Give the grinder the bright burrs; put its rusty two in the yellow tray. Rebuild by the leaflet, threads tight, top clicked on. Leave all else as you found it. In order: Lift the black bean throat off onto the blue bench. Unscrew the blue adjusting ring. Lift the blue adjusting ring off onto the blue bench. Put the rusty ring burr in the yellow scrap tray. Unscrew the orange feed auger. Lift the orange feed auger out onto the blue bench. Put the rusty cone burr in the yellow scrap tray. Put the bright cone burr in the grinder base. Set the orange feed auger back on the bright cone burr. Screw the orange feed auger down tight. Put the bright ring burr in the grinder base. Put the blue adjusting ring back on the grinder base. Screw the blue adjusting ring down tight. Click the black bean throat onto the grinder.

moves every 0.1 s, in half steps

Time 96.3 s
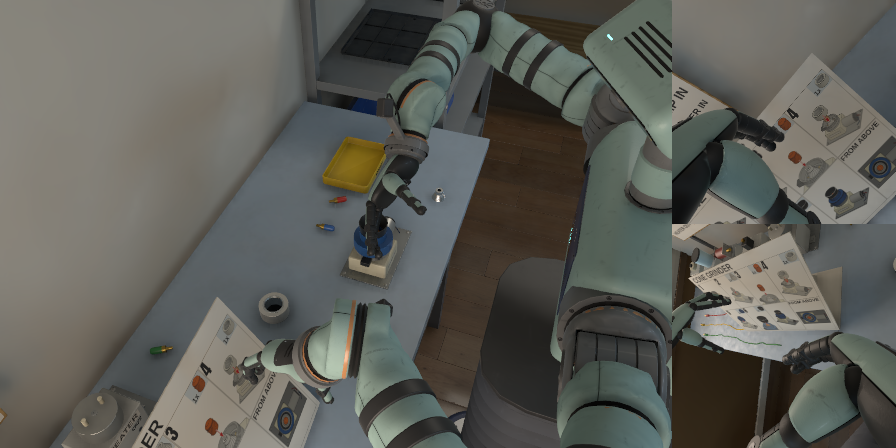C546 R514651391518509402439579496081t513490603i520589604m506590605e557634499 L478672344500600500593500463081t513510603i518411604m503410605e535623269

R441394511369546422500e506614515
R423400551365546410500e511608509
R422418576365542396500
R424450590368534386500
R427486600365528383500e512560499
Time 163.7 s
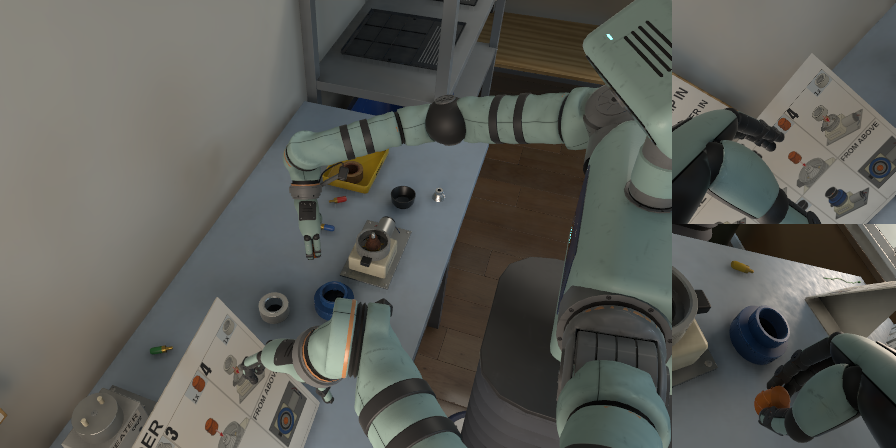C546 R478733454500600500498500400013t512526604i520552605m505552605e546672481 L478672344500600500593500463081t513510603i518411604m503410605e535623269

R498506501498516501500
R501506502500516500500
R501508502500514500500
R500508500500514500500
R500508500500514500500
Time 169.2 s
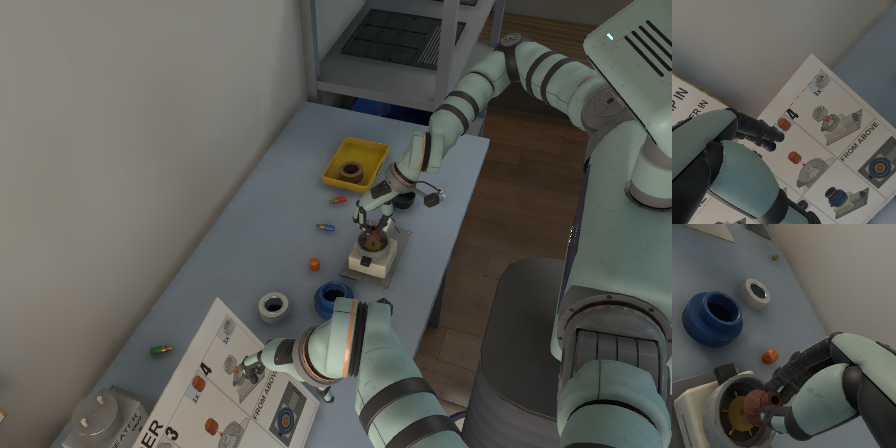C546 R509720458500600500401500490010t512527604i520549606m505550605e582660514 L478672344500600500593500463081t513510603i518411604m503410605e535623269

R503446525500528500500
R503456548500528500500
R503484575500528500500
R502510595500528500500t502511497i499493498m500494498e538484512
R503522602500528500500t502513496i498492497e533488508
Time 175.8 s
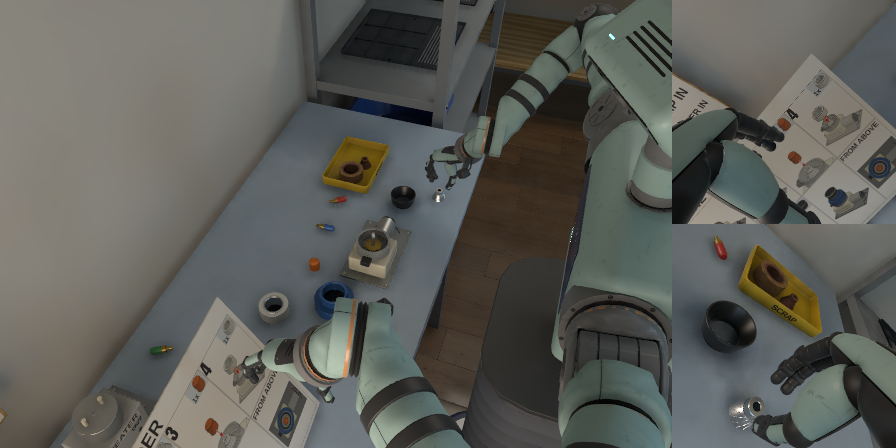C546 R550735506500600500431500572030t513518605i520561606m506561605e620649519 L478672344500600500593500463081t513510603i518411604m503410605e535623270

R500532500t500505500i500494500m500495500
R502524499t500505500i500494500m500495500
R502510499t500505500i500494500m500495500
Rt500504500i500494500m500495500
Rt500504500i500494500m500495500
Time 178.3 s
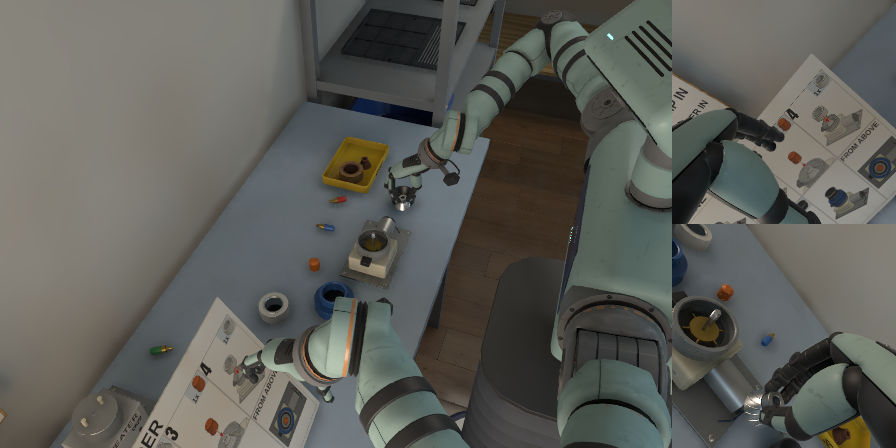C546 R523719475500600500402500519009t512527604i520548605m505550605e599652519 L478672344500600500593500464081t513510603i518411604m503410605e535623269

R441466429500468500500
R445468434498468501500
R456480446498470501500
R469496461498470501500
R484514477500468503500
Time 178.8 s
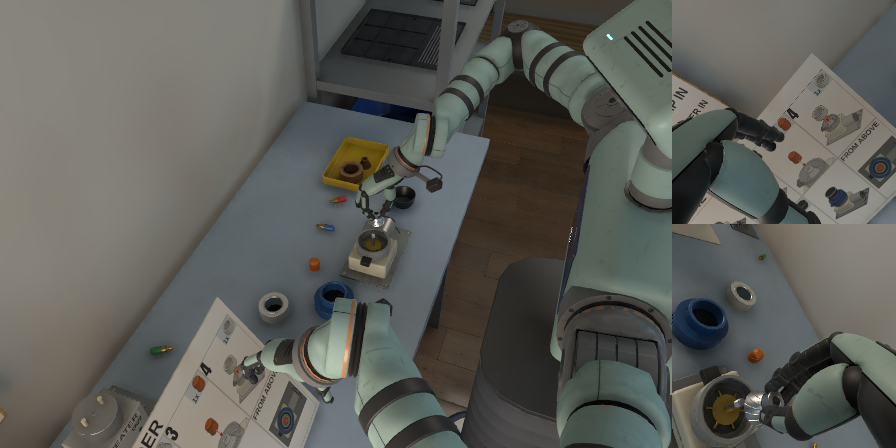C546 R510713459500600500401500489009t512527604i520548605m505550605e583654515 L478672344500600500593500464081t513510603i518411604m503410605e535623269

R494526492500470503500
R500520500498478501500
R503510500500484500500t503513496
hold
Rt503511497i499493498m500495498
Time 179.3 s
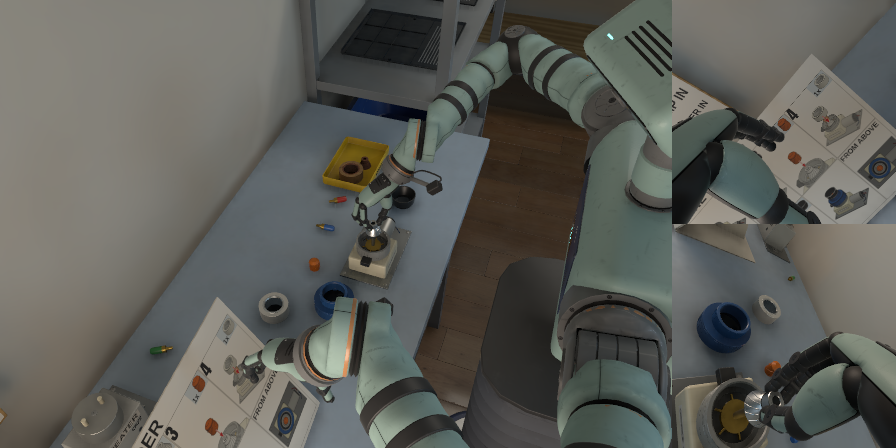C546 R509718458500600500404500471009t512527604i520548605m505550605e583656515 L478672344500600500593500463081t513510603i518411604m503410605e535623269

hold
hold
Ri498493497
hold
hold
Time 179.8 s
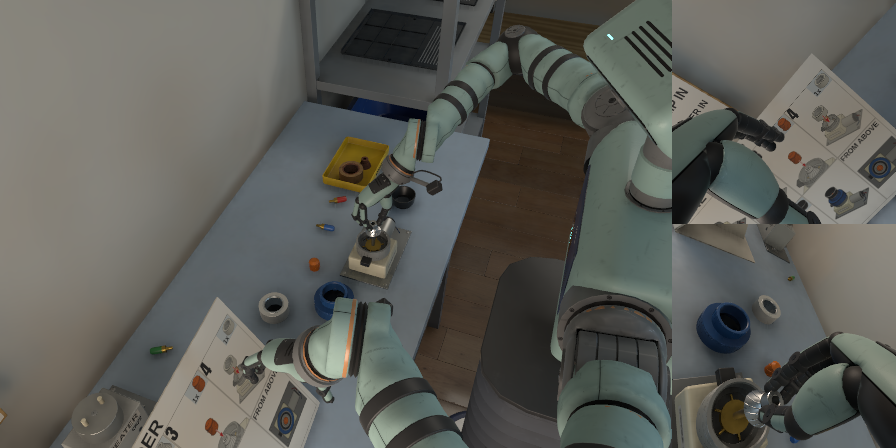C546 R509718458500600500404500471009t513527604i521548606m505550605e583656515 L478672344500600500593500463081t513510603i518411604m503410605e535623269

R504498502
hold
hold
hold
R502496499
R500498497
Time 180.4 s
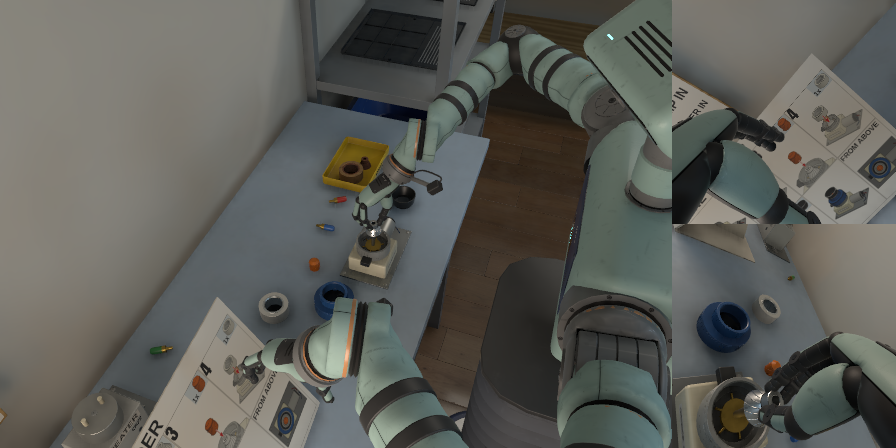C546 R509718458500600500404500471010t513527604i520549605m505550605e583656515 L478672344500600500593500463081t513510603i518411604m503410605e535623269

R500502497
R502506499
R502508499
R502508499
R503508500
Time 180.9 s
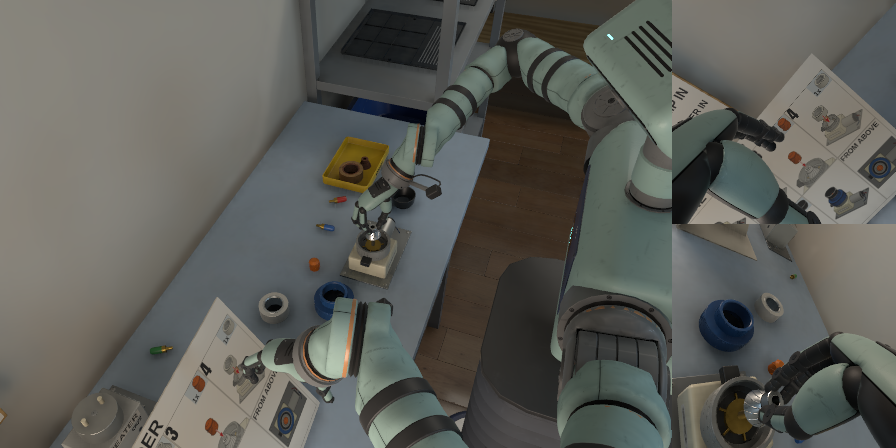C546 R509720457500600500404500471010t513527604i520549605m505550605e582658515 L478672344500600500593500463081t513510603i518411604m503410605e535623269

R503508500
R503508500
R503508500
R502508499
R502508499e497500500
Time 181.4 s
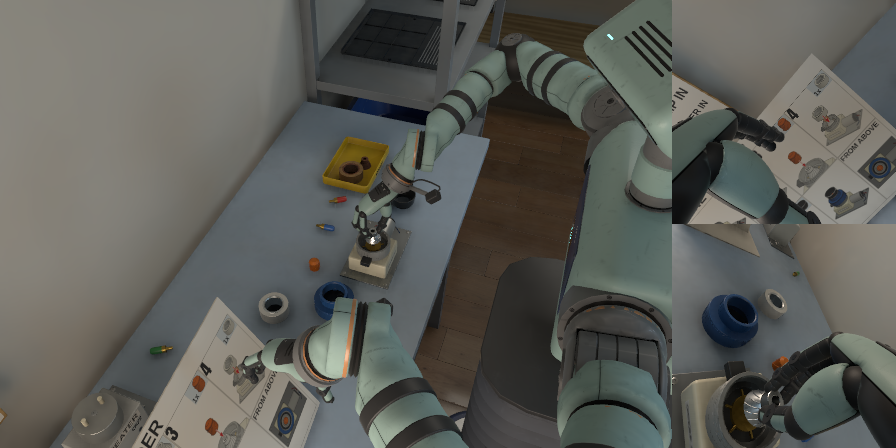C546 R509724458500600500404500471010t513527604i520549605m505550605e583660514 L478672344500600500593500463081t513510603i518411604m503410605e535623269

R503508500
R501508502
R500508500
R502508499
R503508500
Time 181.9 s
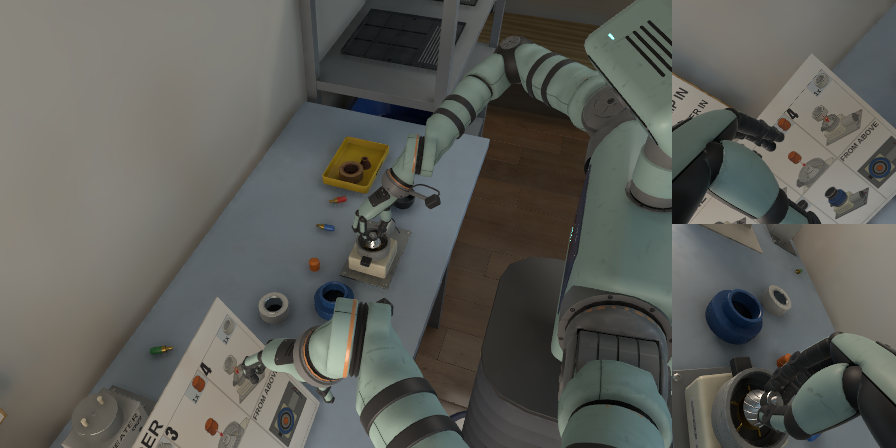C546 R509727458500600500404500471010t513527604i520548605m505550605e582661514 L478672344500600500593500463081t513510603i518411604m503410605e535623269

R501508502
R502506499t501512496
hold
Rt500513496
R501498502t501514495i498492497
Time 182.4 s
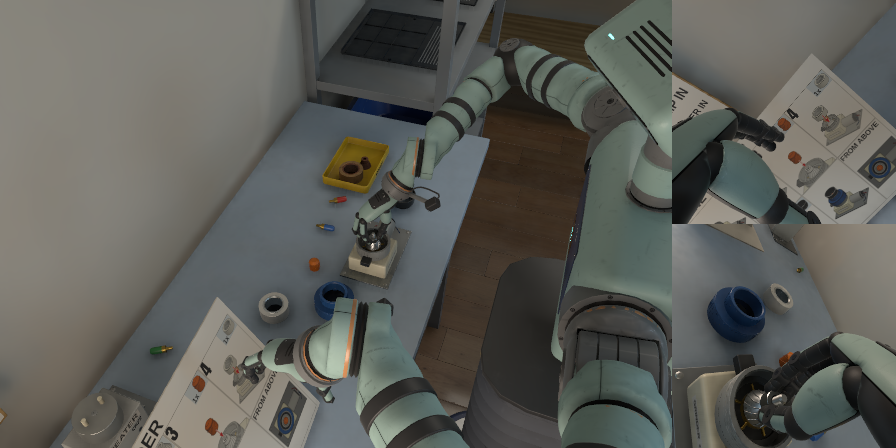C546 R509728457500600500404500471010t513527604i520548605m505550605e582663514 L478672344500600500593500463081t513510603i518411604m503410605e535623269

hold
Rt501507498i499496499m500498499
R501498502500498500500t500500501i501500500m500499500
Rt500499500i500501500m500501500
Rt500499500i500502500m500502500
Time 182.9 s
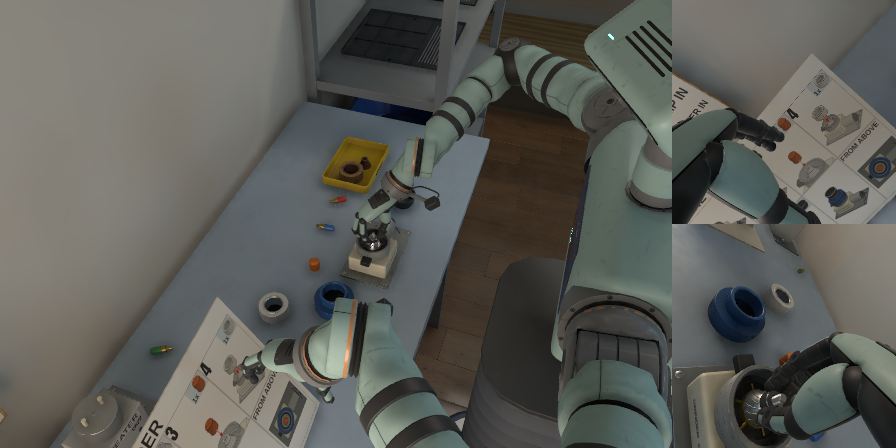C546 R509728458500600500405500470013t513525605i521550606m505551605e582662514 L478672344500600500593500463081t513510603i518411604m503410605e535623269

Rt500498500i499502500m500503500
Rt500498500i500503500m500503500
Rt500491499i500510499m500508500
Rt500493499m500508500
Rt500496500i500507500
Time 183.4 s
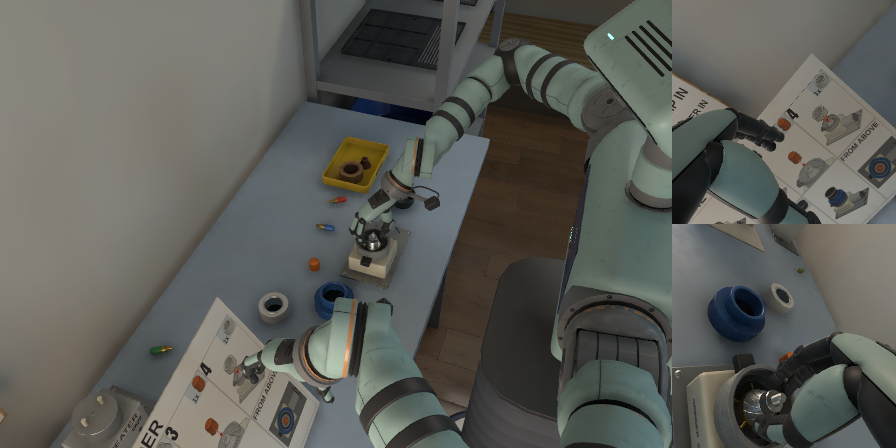C546 R509728458500600500405500470029t513518604i520559605m505559605e582662514 L478672344500600500593500463081t513510603i518411604m503410605e535623269

hold
R502484499500496500500
R502458499500488500500
R500446500500478500500t500499500i500501500m500501500
R493450498500470500500
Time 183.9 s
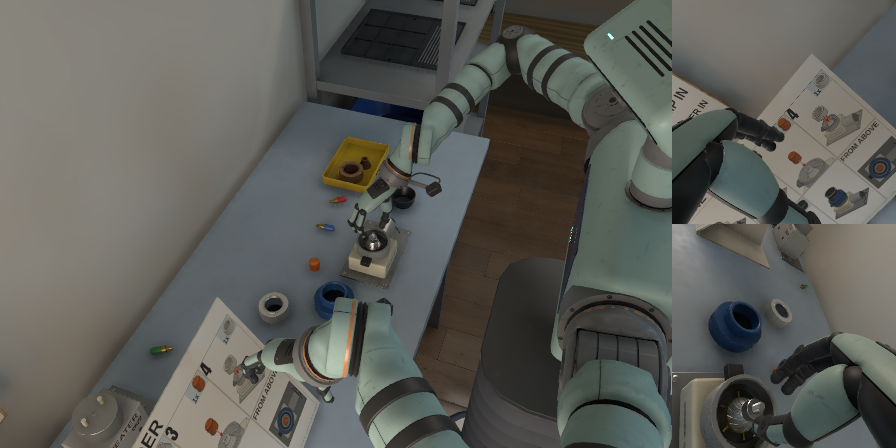C546 R508720458500600500409500459031t513517605i520561605m505561605e582656515 L478672344500600500593500463081t513510603i518411604m503410605e535623269

R479468498500466500500
R460492497499466498500
R451510494499466498500
R446520494498466501500
R448524496501466502500
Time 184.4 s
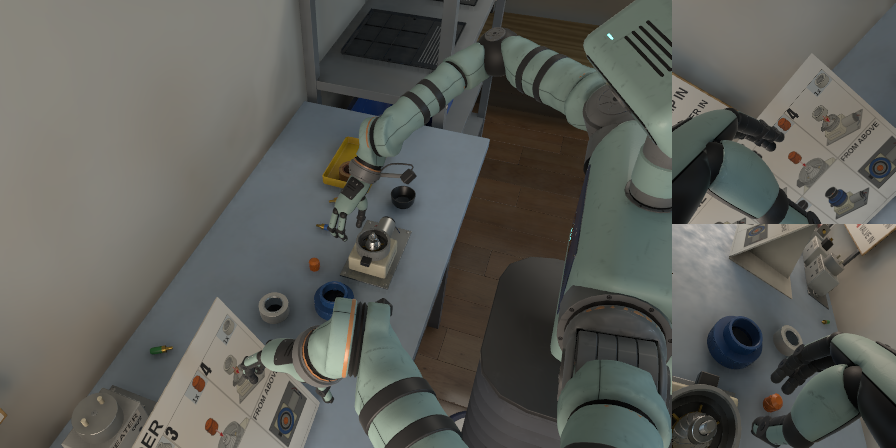C546 R497721456501600500425500434032t513517605i520562605m505562605e572655511 L478672344500600500593500464081t513510603i518411604m503410605e535623269

R450522496501466502500
R452522495501466502500
R455522496501466502500
R458520496500466500500
R463516497500466500500
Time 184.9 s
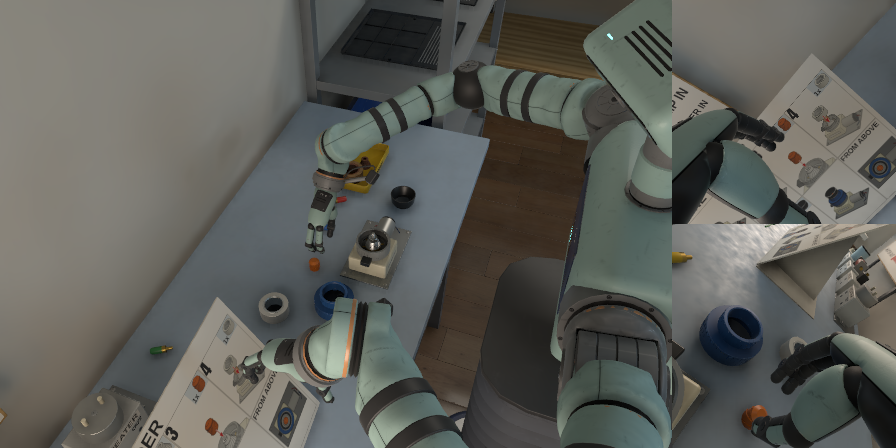C546 R482728455501600500453500412032t513517605i520562605m505562605e559665499 L478672344500600500593500464081t513510603i518411604m503410605e535623269

R472512496500470503500
R480508497500478503500
R489504498501488502500
hold
hold
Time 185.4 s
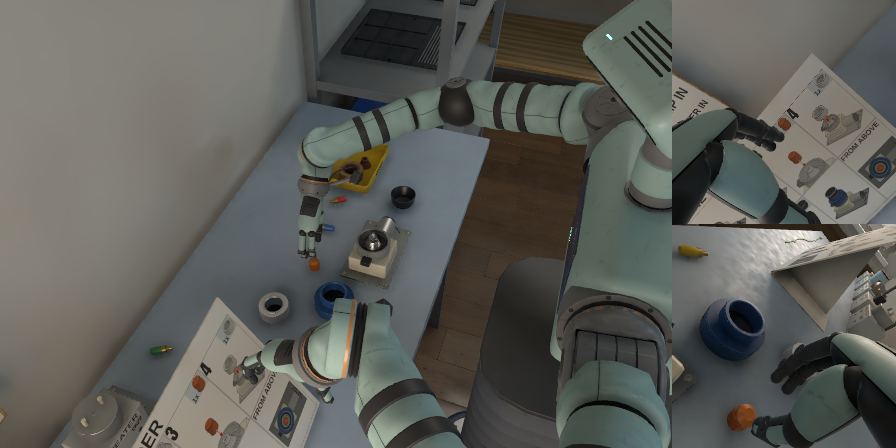C546 R478730454500600500467500406032t513517605i520562605m505562605e552669491 L478672344500600500593500463081t513510603i518411604m503410605e535623269

hold
hold
R500516503
R498536504
R501544504
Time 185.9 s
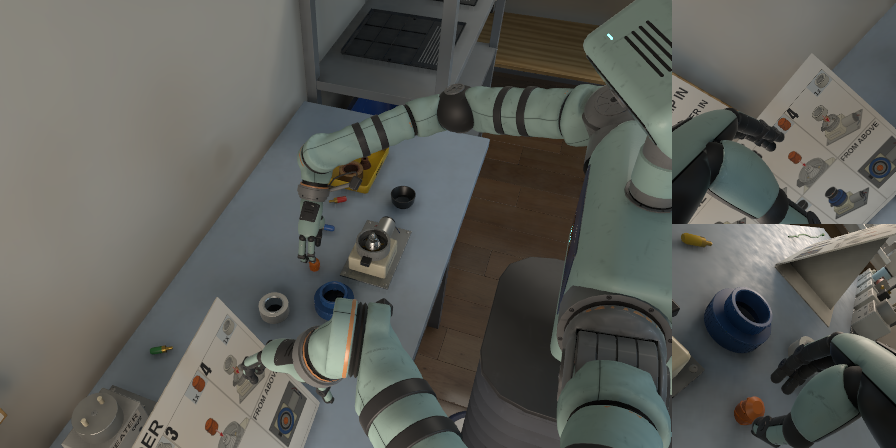C546 R477734455500600500466500406032t513517605i520562605m505562605e552672489 L478672344500600500593500464081t513510603i518411604m503410605e535623269

R501544502t500504500i500497500m500498500
R503538500t500506500i500495500m500496500
R504528502i500495500m500496500
R503514500t500505500i500495500m500496500
R503504500t500504500i500495500m500496500
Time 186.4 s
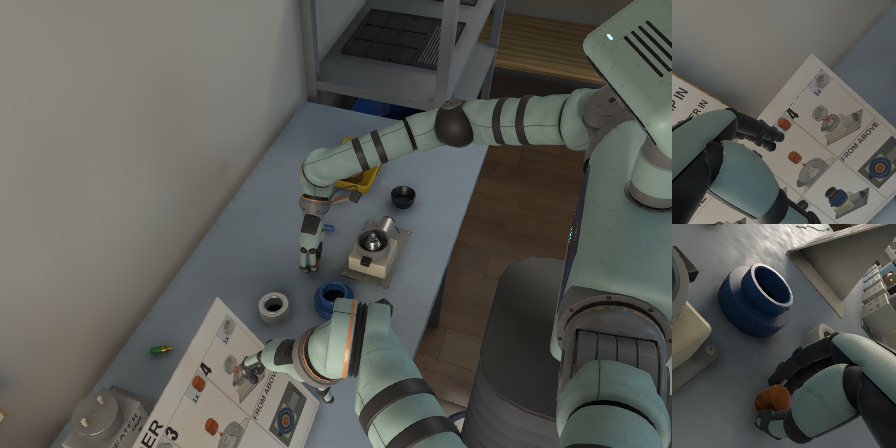C546 R477744455500600500466500406020t513523605i520556605m505557605e551677485 L478672344500600500593500463081t513510603i518411604m503410605e535623269

R503498500500498500500t500504500i500495500m500496500
Rt500505500i500494500m500496500
Rt500500499i499499500m500495500
Rt500505498i499498499m500499499
Rt501511496i499495498m500497498
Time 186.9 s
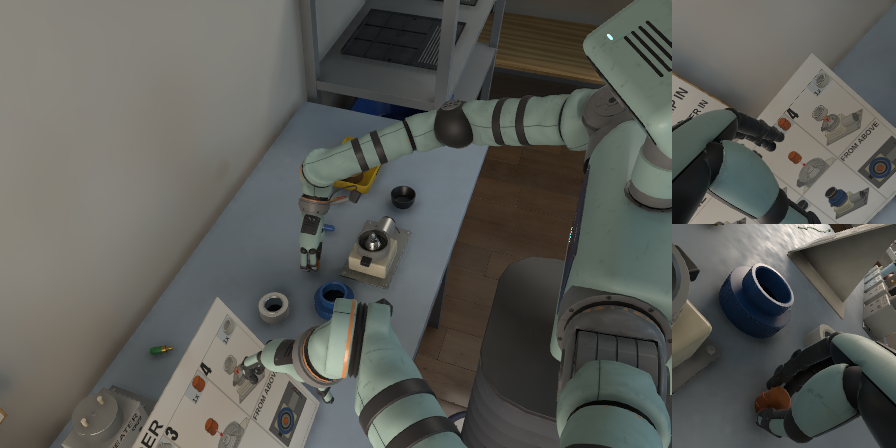C546 R477744455500600500467500406016t513525604i520553606m505554605e551677484 L478672344500600500593500463081t513510603i518411604m503410605e535623269

Rt501518494i499492497m500495497
Rm500493497
Rt501515495i498492497
R503494500500498500500
R503482500501490502500
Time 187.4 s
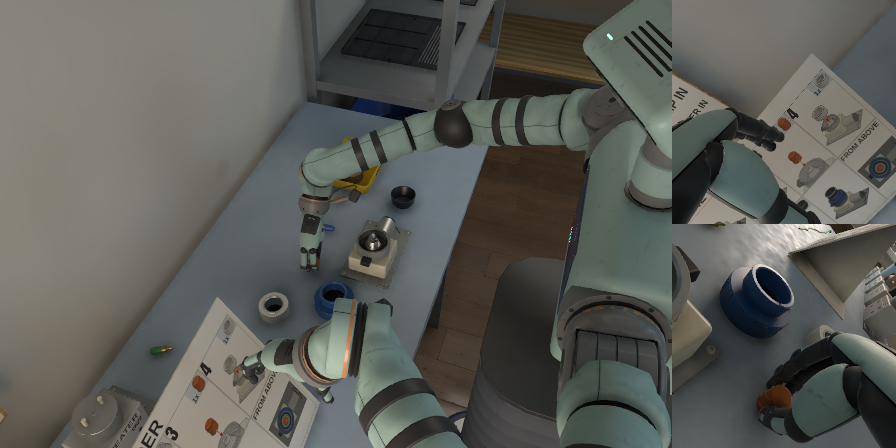C546 R477744455500600500469500405013t512527604i520552605m505554605e551677484 L478672344500600500593500463081t513510603i518411604m503410605e535623269

R503470500501480502500
R504466502500472500500
R506466501500466500500
R511466502500464500500
R516466501500462500500
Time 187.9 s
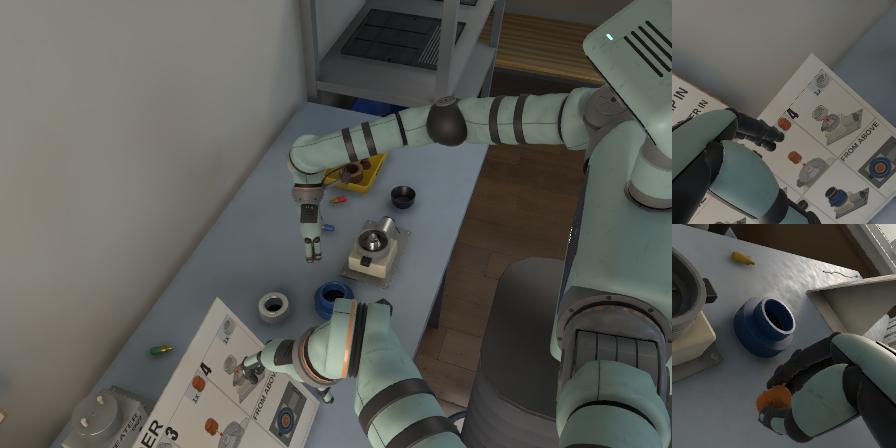C546 R479735455499600500498500400013t512527604i520552605m505554605e547673481 L478672344500600500593500463081t513510603i518411604m503410605e535623269

R524468502500462500500e487478492
R530468503500464500500e494478505
R534472505500464497500e498490504
R537476503500464497500e501502502
R535476504500464500500e504500505
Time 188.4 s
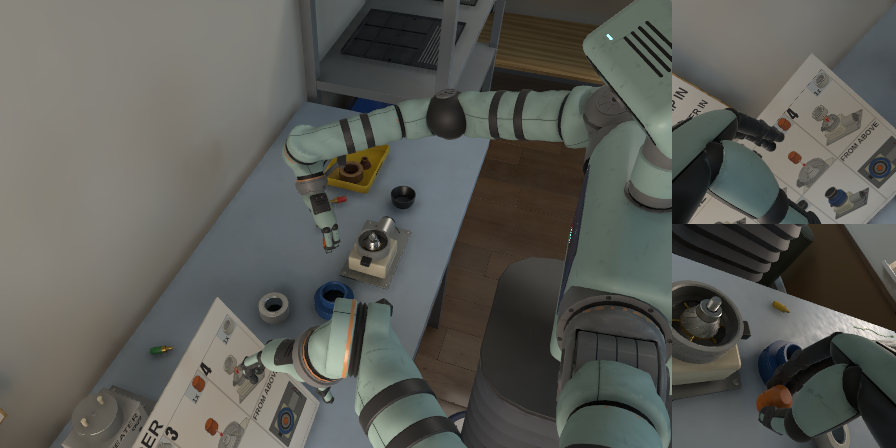C546 R486728456499600500533500406013t512527604i520552605m505554605e546670483 L478672344500600500593500463081t513510603i518411604m503410605e535623269

R535476504500464500500e503492508
R537478503500464497500
R536476501500464497500
R535474504500462500500
R537476503500462500500
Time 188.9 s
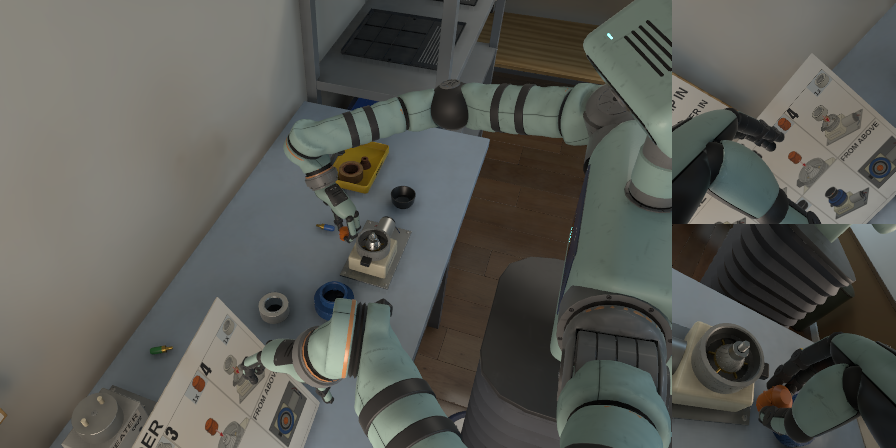C546 R494723457499600500561501421013t512527604i520552605m505554605e548667486 L478672344500600500593500463081t513510603i518411604m503410605e535623269

R537478503499464498500
R537478503499464498500
R534478502502464499500
R531478502502464499500
R530482503499464498500e496476505
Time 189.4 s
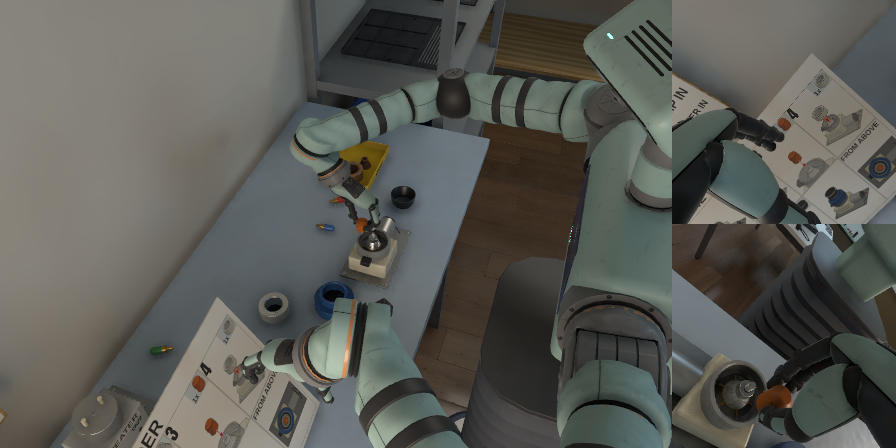C546 R504717457499600500586501450013t512527604i520552605m505554605e550664490 L478672344500600500593500463081t513510603i518411604m503410605e535623269

R527484503499464498500
R524488502502462499500
R521494502500462500500
R516502501499464498500
R511506502500464500500t502514496e491494491
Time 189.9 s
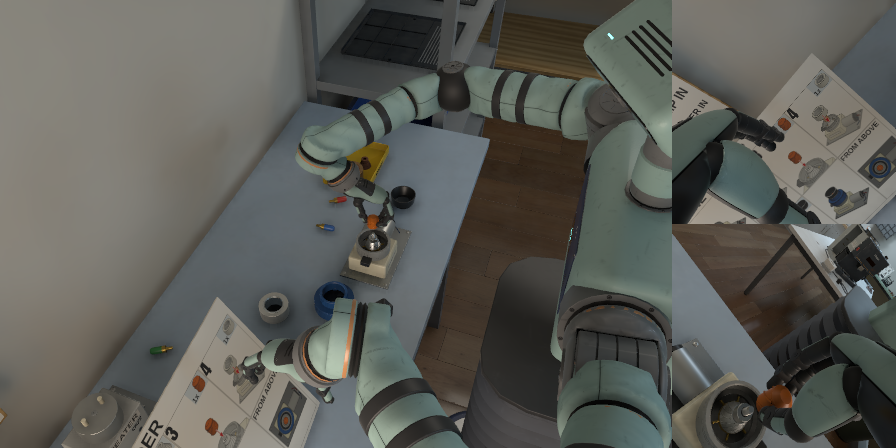C546 R509716458500600499599500483013t512527604i520552605m505554605e549660490 L478672344500600500593500463081t513510603i518411604m503410605e535623269

R510508500500464500500e489486491
R508510501502464499500e486482488
R506510501500464500500e484486485
R503510500500466500500
R503508500501474502500
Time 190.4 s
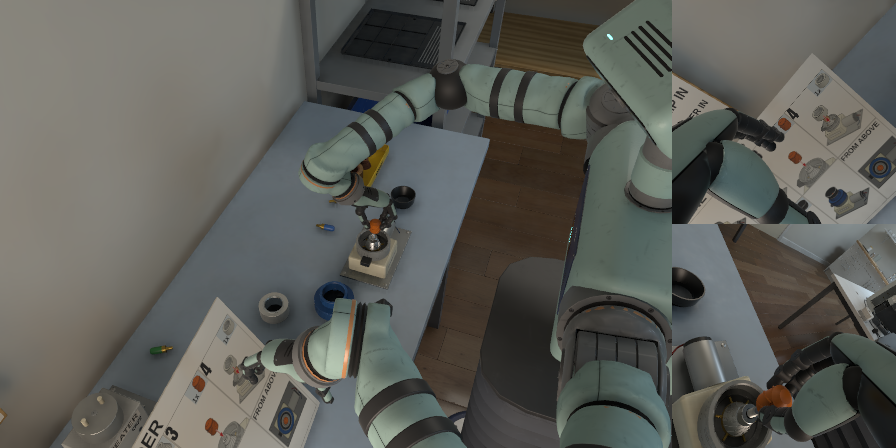C546 R509719458500600500599500514013t513527604i520552605m505554605e546657488 L478672344500600500593500463081t513510603i518411604m503410605e535623269

R503506500500482500500
R503502500500490500500
hold
hold
R501498502
R498500501
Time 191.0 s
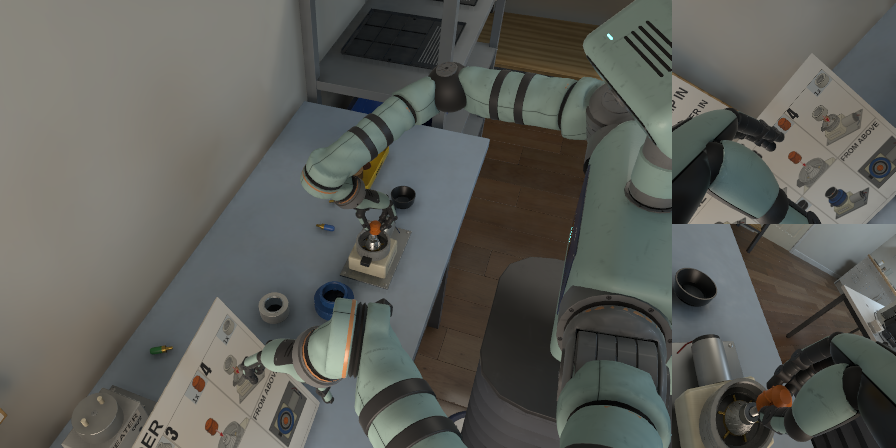C546 R509720458500600500597500523013t513527604i520552605m505554605e546658487 L478672344500600500593500463081t513510603i518411604m503410605e535623269

R498504501
R501510502
R503512500
R503510500500508500500
R503506500500544500500
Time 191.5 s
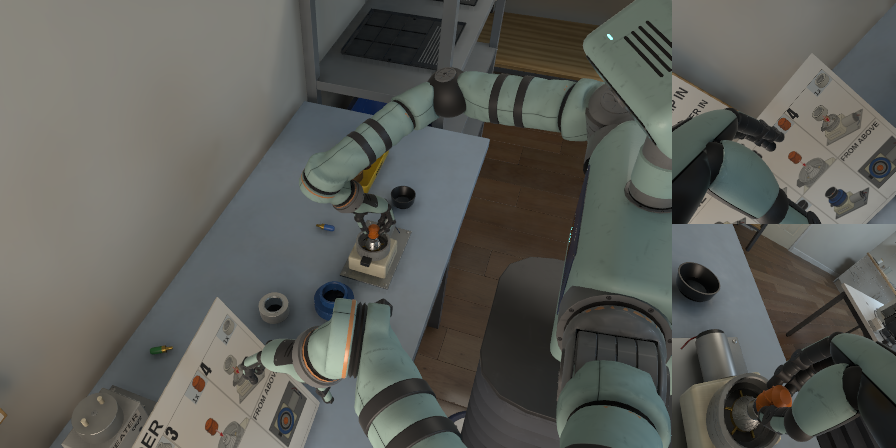C546 R509723458500600500598500520013t513526604i520552605m505553604e546660486 L478672344500600500593500463081t513510603i518411604m503410605e535623269

R503500500498582501500
R504498502498598501500
R504500502500600500500
R503498500500600500500e543504545
R503498500498600501500
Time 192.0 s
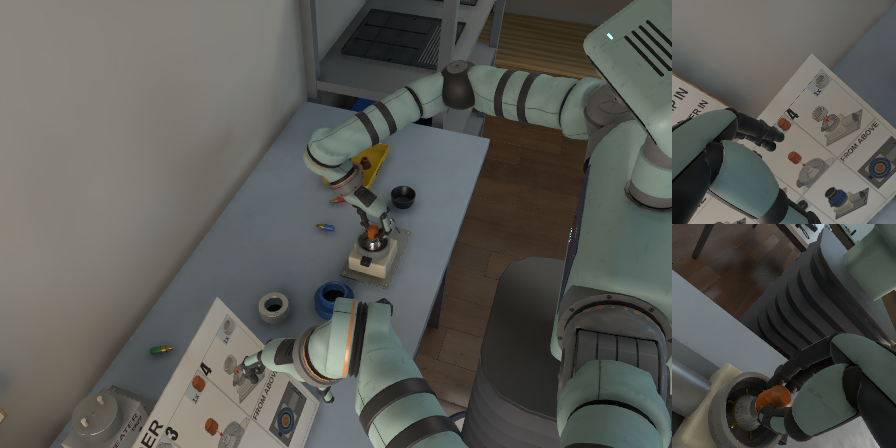C546 R509724458500600500578500437014t513526604i520552605m505553604e553661495 L478672344500600500593500463081t513510603i518411604m503410605e535623269

R503500500498600501500
R501498502500602500500
R501498502500602500500e568492549
R501500502498600501500
R501500502500600503500
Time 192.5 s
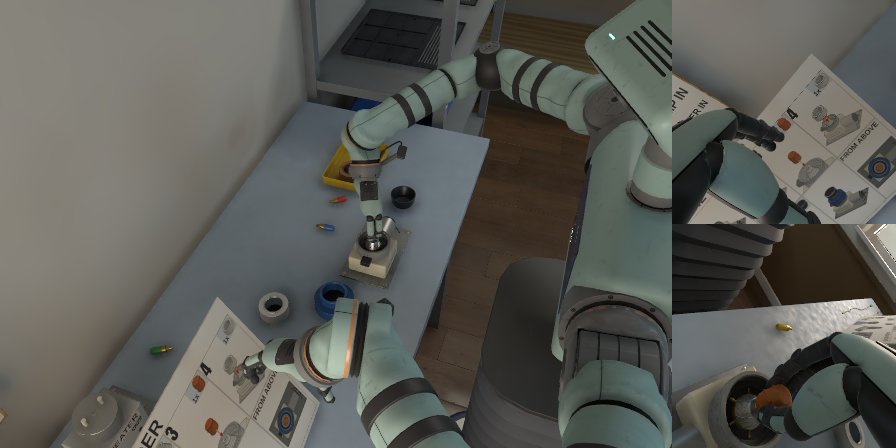C546 R509724458501600501502501400014t514527604i520552605m505553604e571661509 L478672344500600500593500463081t513510603i518411604m503410605e535623269

R501500502500600503500
R501500504500594503500
R501500504500588500500
R503500500500584500500t499514495e520500507
R503500500498588501500
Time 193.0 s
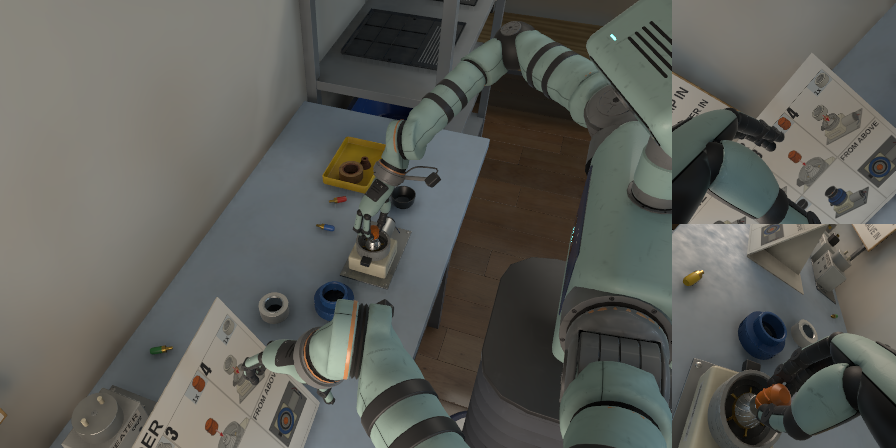C546 R509724458501600501418501442013t514527604i520553605m505553604e581655514 L478672344500600500593500464081t513510603i518411604m503410605e535622270

R501500502500594503500
R501500502501598502500
R500500503501600502500
R500500503501602502500
R501500504501602502500
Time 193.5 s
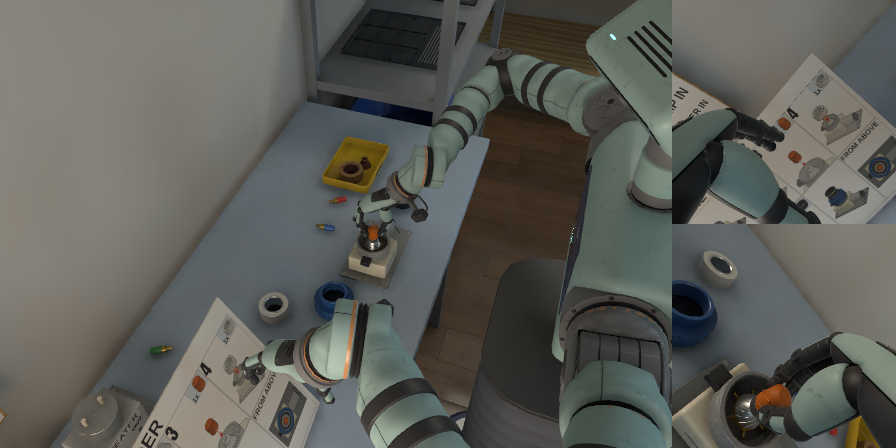C546 R509724458500600499405501532013t514526604i520552605m505553604e576668510 L478672344500600500593500464081t513510603i518411604m503410605e535622270

R501498504503602500500
R502498503504582499500e437514457
R502498503504540499500t499516495i499493498m500495498
hold
hold
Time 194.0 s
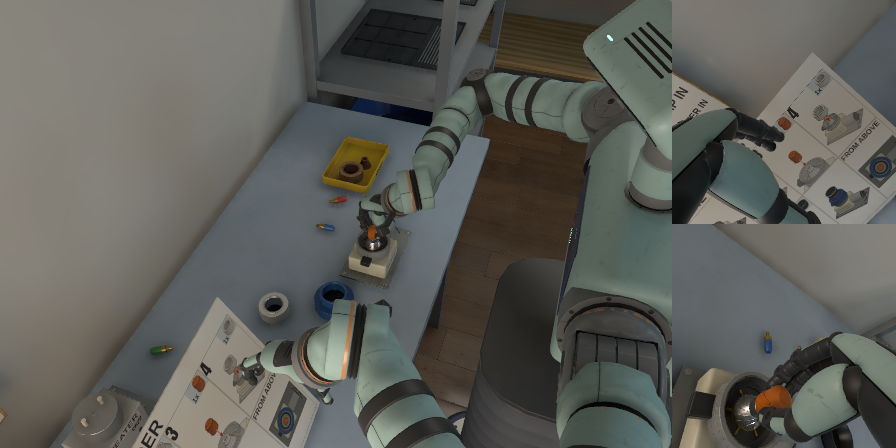C546 R509724458500600500437500578013t513526604i520551605m505552604e565672502 L478672344500600500593500463081t513510603i518411604m503410605e535623270

hold
R504498502500500500500
hold
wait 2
R502498503t500510497i499496499m500497499
R501498504502498499500t500502500i500499500m500499500
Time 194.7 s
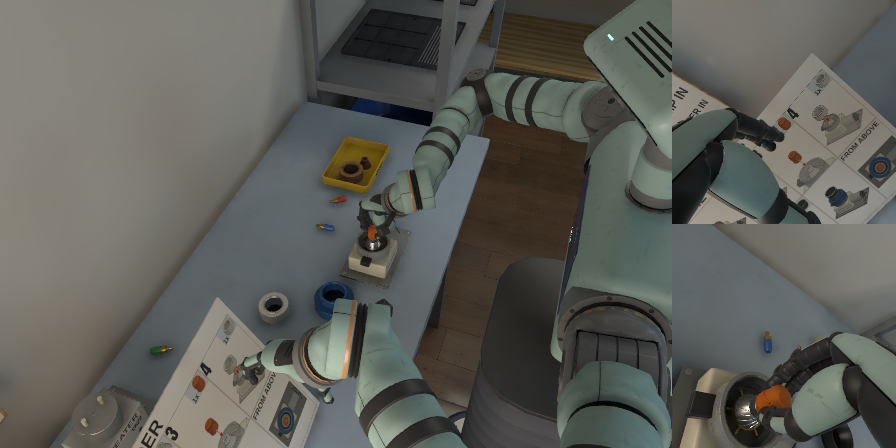C546 R509724458500600499438500578013t513526604i521551605m505553604e565672502 L478672344500600500593500463081t513510603i518411604m503410605e535623269

R501498504502496499500t500499500i500501500m500501500
R502498503500490500500t500499500i500502500m500502500
R504500502500456500500t500499500i500503500m500503500
R504500502500418500500t500499500i500503500m500503500
R504496502500400500500t499494499i500507500m500507500e566472546
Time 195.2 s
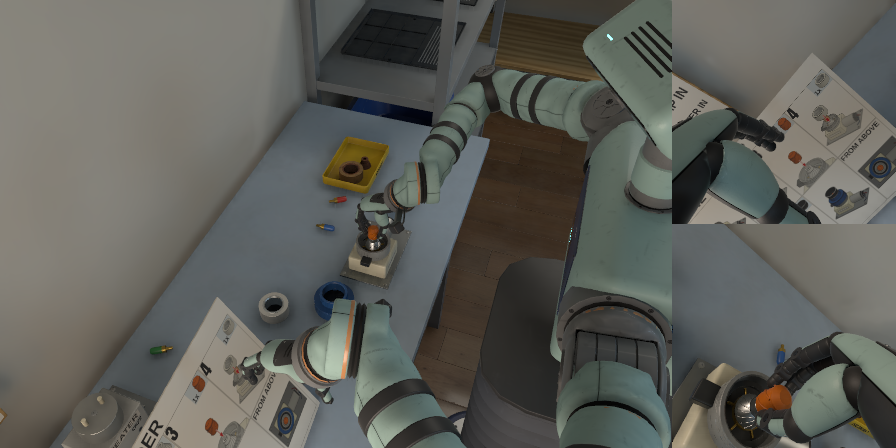C546 R509724458501600499416501554020t514523605i521554605m505556604e572671506 L478672344500600500593500463081t513510603i518411604m503410605e535623269

R504496502501396502500t499492499i500507500
R503496500500396503500t499494500i499506500m500505501
R503496500498398501500t500498500
R503496500499400498500
R503496500497404500500
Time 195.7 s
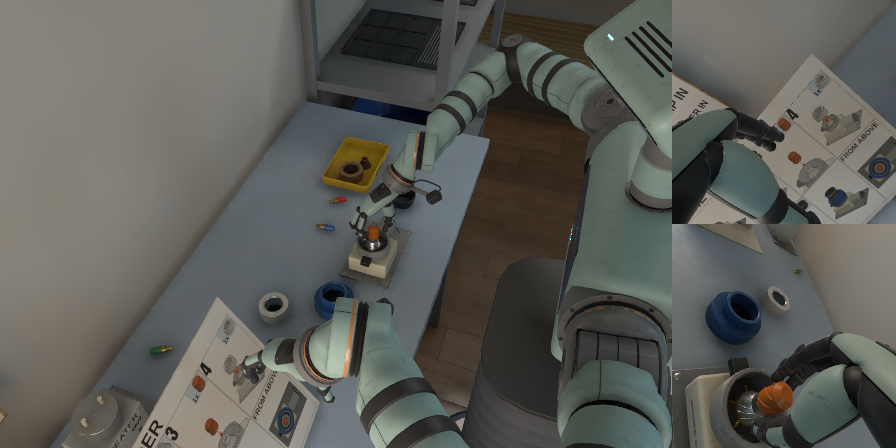C546 R510724458501600501408502462033t513516604i520562605m505562605e583659515 L478672344500600500593500463081t513510603i518411604m503410605e535623269

R498494501498410501500
R497494502500412503500
R500494500498408501500
R503494498497402500500
R503496498497398500500
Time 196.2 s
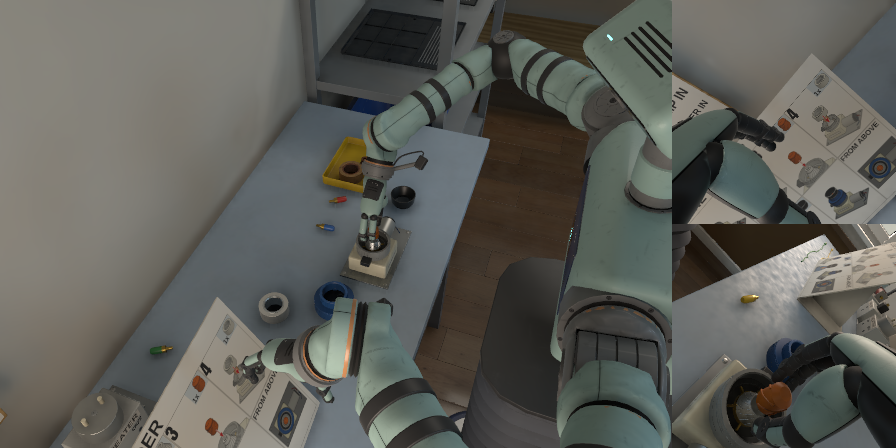C546 R509724458500600501470501405033t513517604i520562605m505562605e576659512 L478672344500600500593500463081t513510603i518411604m503410605e535623269

R500496497499396498500
R502496496500396500500
R502496496500398500500e425500448
R502496499502398499500
R502494499502396499500
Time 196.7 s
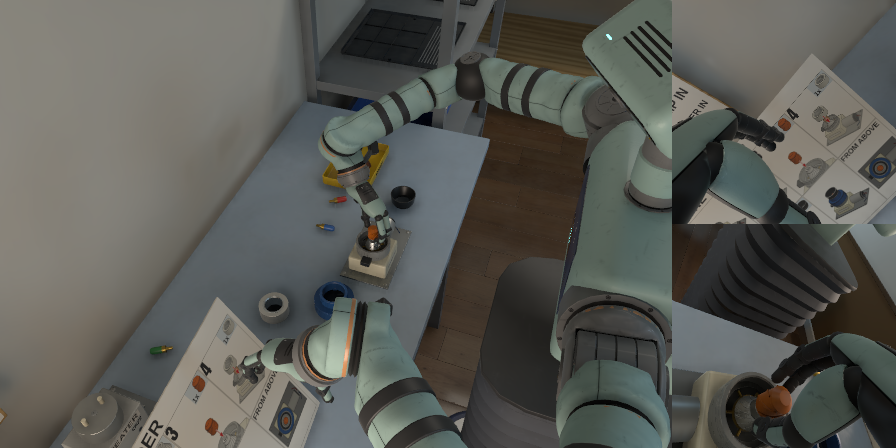C546 R509724458500600499561500421033t513517604i520562605m505562605e558662499 L478672344500600500593500464081t513510603i518411604m503410605e535623269

R503496498502398499500t500505500i500496500m500495500
R503496498503398500500
R503496500501396502500i500496500m500495500
R503496500500396500500t500504500i500496500m500495500
R502496499502420499500i500496500m500495500
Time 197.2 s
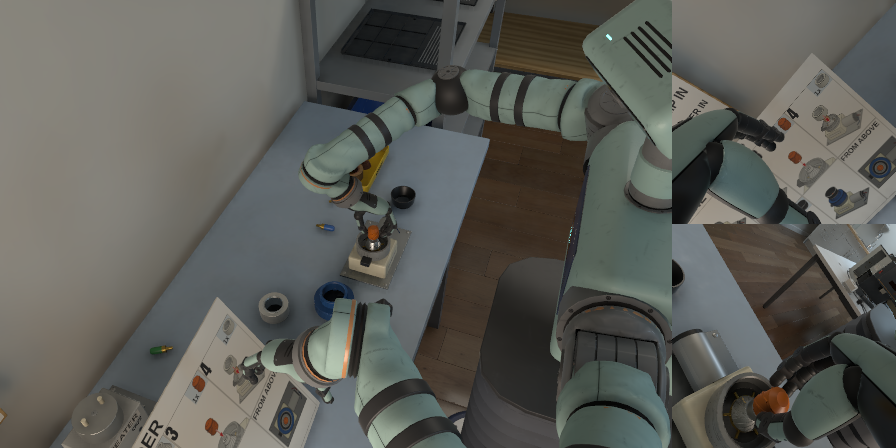C546 R509723458500600499600500505023t513522604i520557605m505556605e547660488 L478672344500600500593500463081t513510603i518411604m503410605e535623269

R503496500503462500500t500503500i500496500m500495500
Rt500498500i500495500m500495500
R503498500i500495500m500495500
Ri500495500m501500500
R503498500500522500500t499501500i500499500m500499499
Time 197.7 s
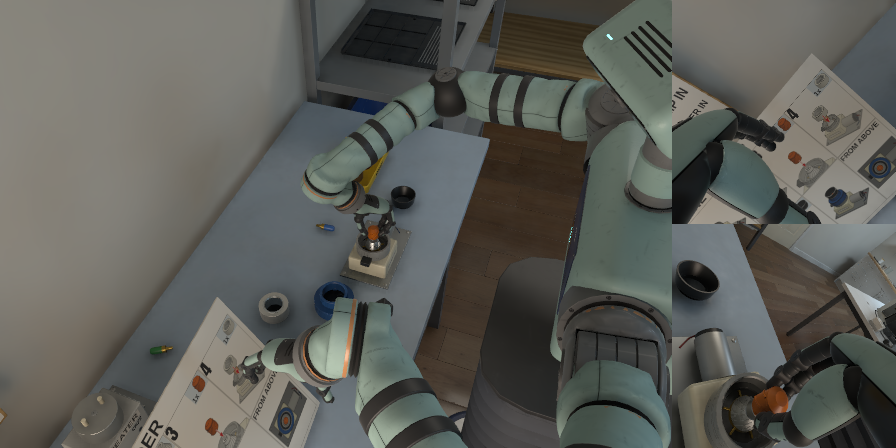C546 R509723458500600500598500522018t513520604i520551606m505551606e546660486 L478672344500600500593500463081t513510603i518411604m503410605e535623269

R501498502500562500500t500508499i499498499m500496498
R501498502500592500500t501513497i499496498m500493497
R501498502500600500500t501510498m500494498
R504498502498600501500t501510497i499495498m500493497
R504498502498602501500t501511497i499494498m499492497e549504551
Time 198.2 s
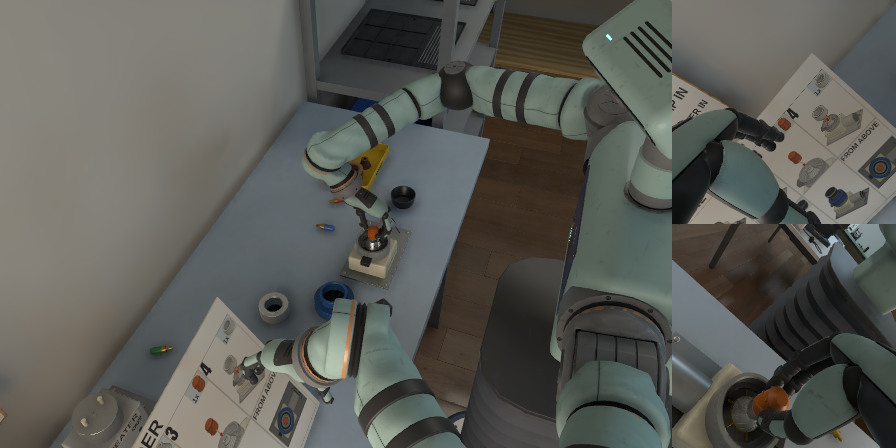C546 R509724457500600501584500446015t512524604i520551605m506551605e552661494 L478672344500600500593500463081t513510603i518411604m503410605e535623269

R504498502498602501500t502513496i499494498m499491496
R504498502498602501500t503514496i499493498
R502498503498600501500
R502498503498600501500
R505498504498602501500e568480542
